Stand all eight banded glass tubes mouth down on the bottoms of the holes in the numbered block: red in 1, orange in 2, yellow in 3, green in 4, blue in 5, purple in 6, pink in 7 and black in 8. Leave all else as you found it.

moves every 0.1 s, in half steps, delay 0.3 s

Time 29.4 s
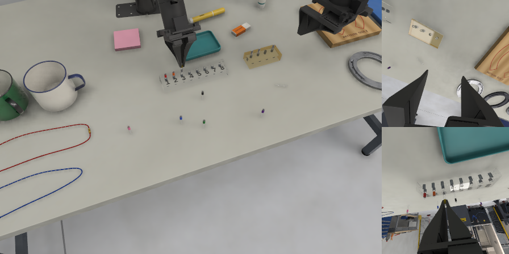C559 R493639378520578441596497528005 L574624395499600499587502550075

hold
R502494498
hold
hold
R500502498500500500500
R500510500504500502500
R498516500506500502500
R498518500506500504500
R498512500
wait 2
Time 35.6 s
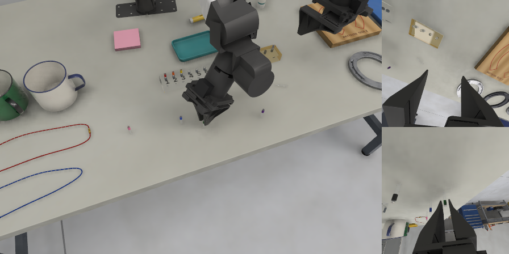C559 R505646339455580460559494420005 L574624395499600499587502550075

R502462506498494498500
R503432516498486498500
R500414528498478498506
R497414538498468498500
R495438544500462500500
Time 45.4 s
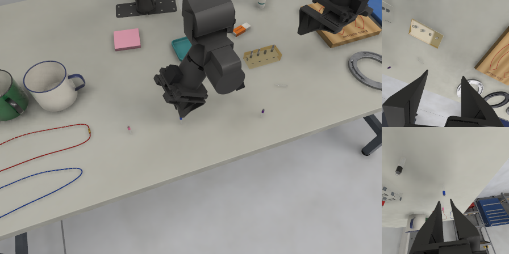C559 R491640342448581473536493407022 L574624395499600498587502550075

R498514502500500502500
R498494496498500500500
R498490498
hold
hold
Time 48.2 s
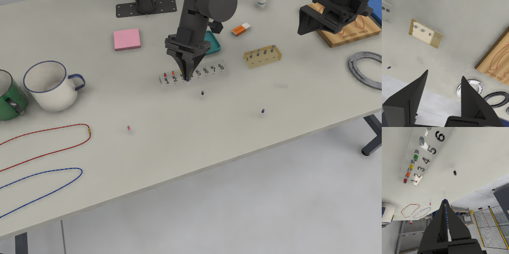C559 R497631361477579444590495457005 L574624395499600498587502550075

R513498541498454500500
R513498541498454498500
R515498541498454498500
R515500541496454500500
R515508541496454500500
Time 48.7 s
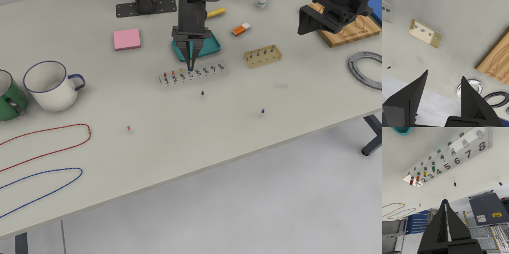C559 R499631369496579439599496488005 L574624395499600498587502550075

R513520539496454500500
R513530537498456500500
R512532533498460500500
R510528527498470500500
R507518520498478500500
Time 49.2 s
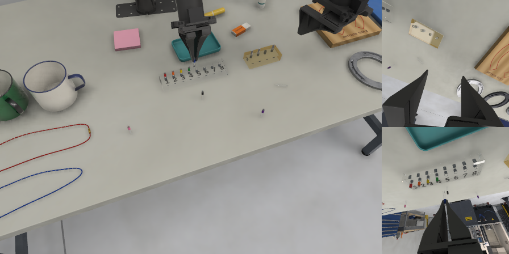C559 R502633377516579440598496521005 L574624395499600498587502550075

R505510512498486498500
R503504508498492498500
R502502504
R500498498498500500500
R500496496
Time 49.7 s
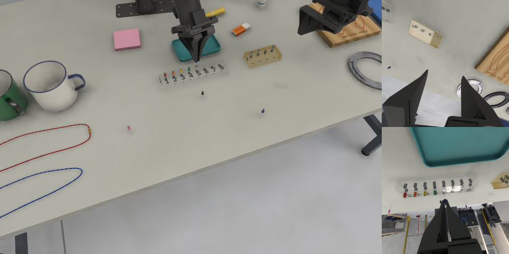C559 R503638382528579445591497541005 L574624395499600498587502550075

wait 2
R500504498502500502500
R498512498504500502500
R500516500506500504500
R500514498
R502510496502500502500
R502508494
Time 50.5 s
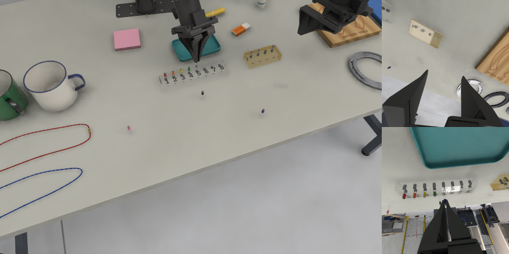C559 R503639382527579445591497541005 L574624395499600498587502550075

R502504494500500500500
hold
hold
R500504496502500500500
R500510498504500502500
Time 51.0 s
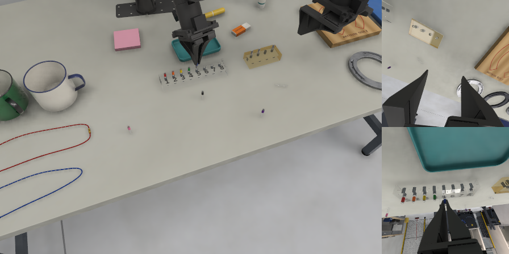C559 R503641382527580446591497541005 L574624395499600498587502550075

R502514496
R504516494502500502500
R504514494502500502500
R502512494502500502510
R502508494
hold
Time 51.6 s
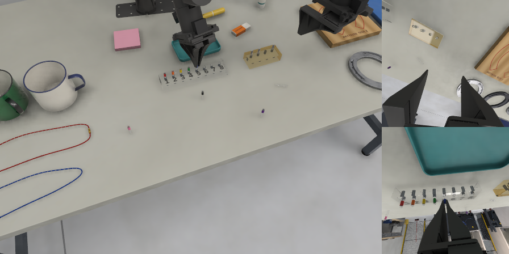C559 R503644382526582448591497541005 L574624395499600498587502550075

hold
hold
hold
hold
R515466485500506500500
R530440474500514500507
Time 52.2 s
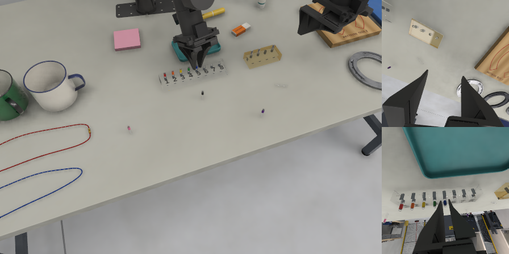C559 R503645382525583449591497541015 L574624395499600498587502550075

R551438454498526500500
R568460443496534498500
R577486436498538498500
R581500434500540500500
R583502432500542500500
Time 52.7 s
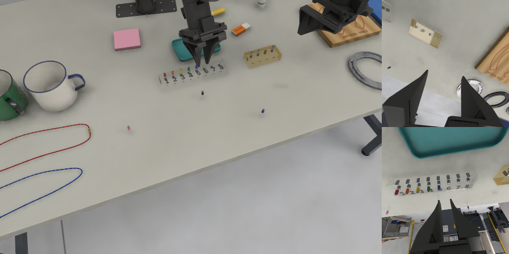C559 R508637377520582447595497532022 L574624395499600498587502550075

R583504432498542500500
R577504436498540500500
R570508443498536500500
R562508449500532500500
R559510452500530500500
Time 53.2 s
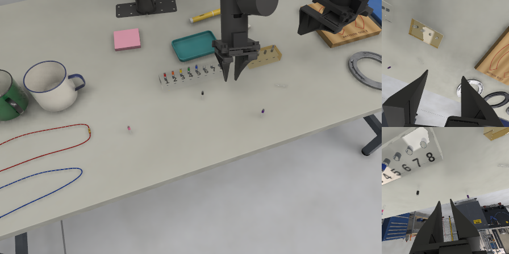C559 R525636363505581442600496502022 L574624395499600498587502550075

R553514456500528502500
R547520460500526502500
R538526469500522502500
R530528476500516502500
R521524484500510502500
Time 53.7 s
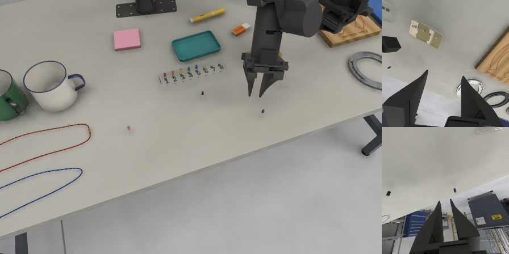C559 R538637352492580441598495479022 L574624395499600498587502550075

R513518489500508502500
R506506494498504500500
R500496494
R500496496
hold
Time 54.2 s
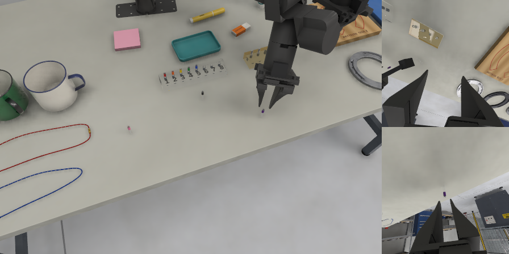C559 R543640347487580442595494470022 L574624395499600498587502550075

hold
R500500496498500498500
R500502498496500496494
R502508500496500496500
R496508500
R500506498498500500500
R502504500500500500500
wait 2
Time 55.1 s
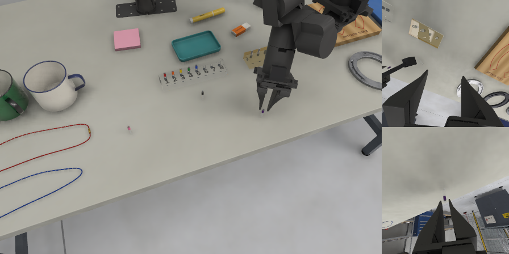C559 R543643347487580441595493470016 L574624395499600498587502550075

R502500498500500500490
hold
hold
hold
R500494498
R496460500498496498500
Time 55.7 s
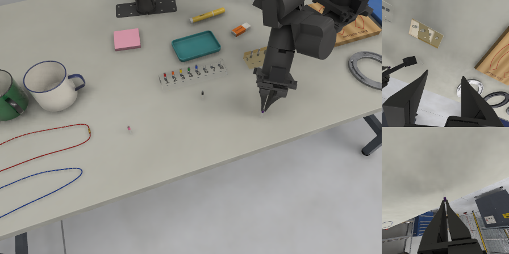C559 R543644347487580441595494470005 L574624395499600498587502550075

R488426507498492496500
R477406520498486496500
R468404530496482496500
R457430541496476498500
R451462548498472500500
R446488552498468500500
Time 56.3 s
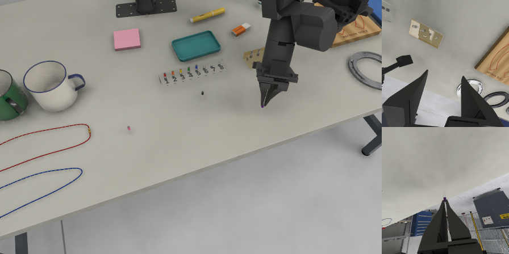C559 R542637348489580441596494473005 L574624395499600498587502550075

R442500558500466502500
R439502565498462500500
R437500567498460500500
R435498569496458500500
R435502571496458500500
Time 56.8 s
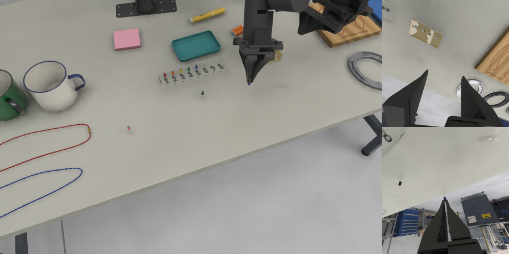C559 R532629358501579439600494494005 L574624395499600498587502550075

R435516573496456500500
R435530571498458500500
R440538563498462500500
R450536554498468500500
R463526541498476500500
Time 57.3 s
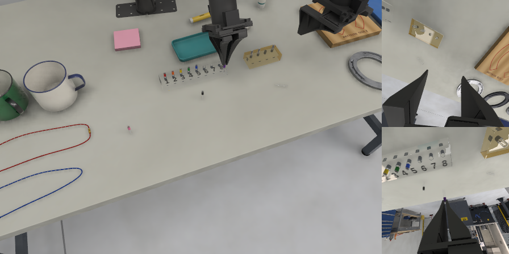C559 R518630373519578441597495524005 L574624395499600498587502550075

R476516528498482500500
R487508515
hold
R498498500
R500496498
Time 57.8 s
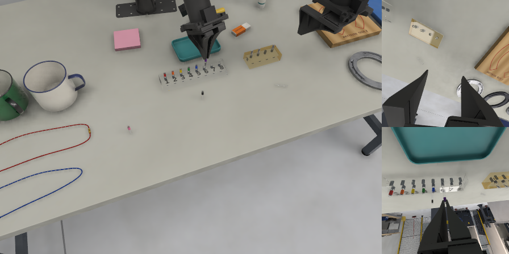C559 R508637384531579446589496545005 L574624395499600498587502550075

R502494498498500498500
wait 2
R502496498500502498500
hold
R502496498500504496500
hold
R502496498500500498500
hold
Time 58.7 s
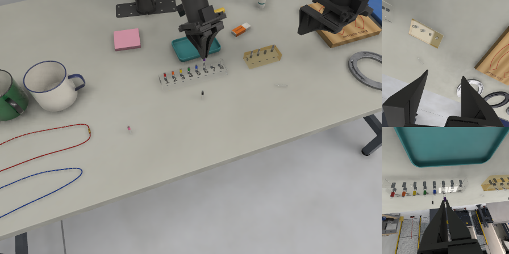C559 R508638384531579447589496546005 L574624395499600498587502550075

R500496496498500500500
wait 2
R500502498500500500500
R500510498502500502500
R498514498504500504500
R498514498
R502510496
R504506494500500500500
hold
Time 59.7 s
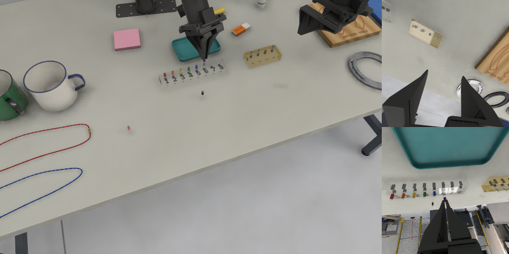C559 R508639384531579448589496545005 L574624395499600498587502550075

hold
hold
R500506496502500502500
R500510498
R500514496502500502500
R502514494502500502500
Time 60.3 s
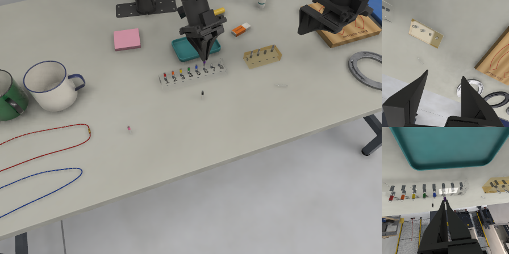C559 R508640384530580448589496545005 L574624395499600498587502550075

R502518494504500502500
R502516496504500502510
R502510496
hold
hold
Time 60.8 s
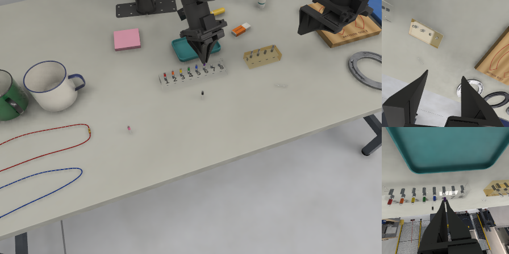C559 R508642384529582450589496545005 L574624395499600498587502550075

hold
hold
R504472494498500498507
R503448490496502498500
R497454480500512500500
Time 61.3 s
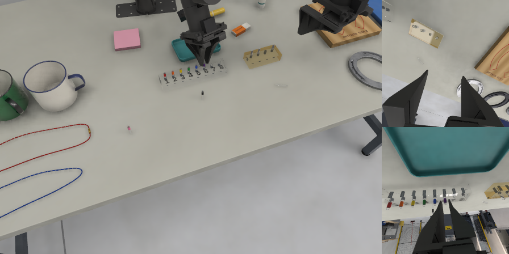C559 R508644384529582451589496545015 L574624395499600498587502550075

R488474469506524500500
R481490459510536501500
R477500454512544503500
R474502452514548503500
R472502452514550503500
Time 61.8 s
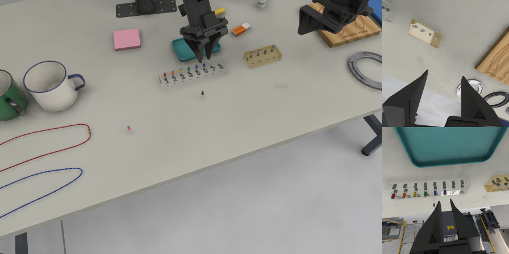C559 R507639382526583450591496540022 L574624395499600498587502550075

R472502450512552503500
R470502452508550503500
R468502450508550503500
R466502450506552504500
R464500449504552504500
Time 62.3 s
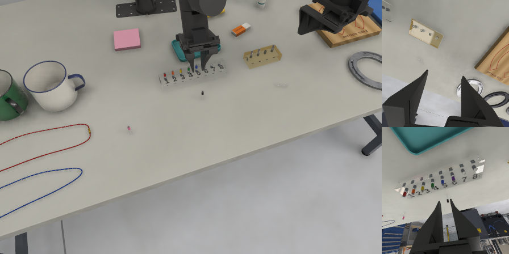C559 R502639373508588453600495507022 L574624395499600498587502550075

R460502451504552504500
R458502451502550504500
R454504451500550506500
R452502451500552506500
R448502454498552506500
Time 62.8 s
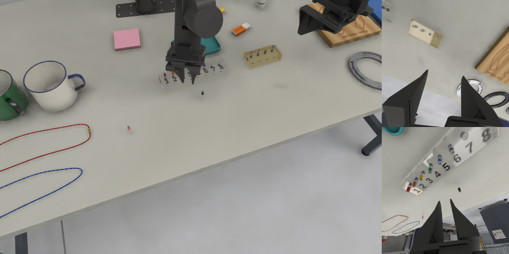C559 R496639363490590457595497470022 L574624395499600498587502550075

R446502454496550506500
R445504456494550506500
R443504458495550508500
R441506460495550508500
R439508460495550508500
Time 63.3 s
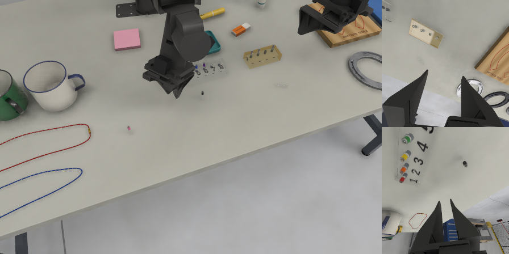C559 R486639353472589463578499438022 L574624395499600498587502550075

R437510461493550509500
R437510461493550509500
R437510461493550509500
R439506460493550509500
R443504462491548509500
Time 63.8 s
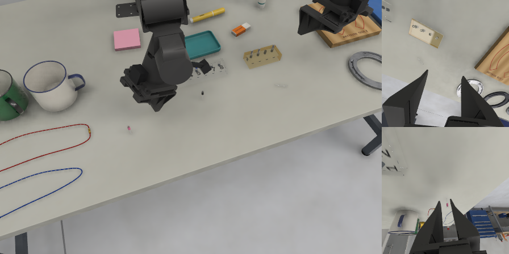C559 R474640345456585472551498414022 L574624395499600498587502550075

R452502469492542507500
R462502477494532504500
R475504486498520504500
hold
hold
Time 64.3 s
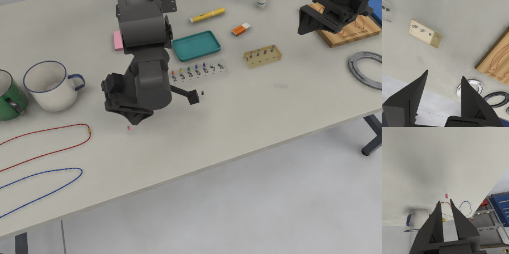C559 R463640337444581484519494402022 L574624395499600498587502550075

hold
R486530501502504504500
R480552503504506506494
R480558507506506506500
R488546507
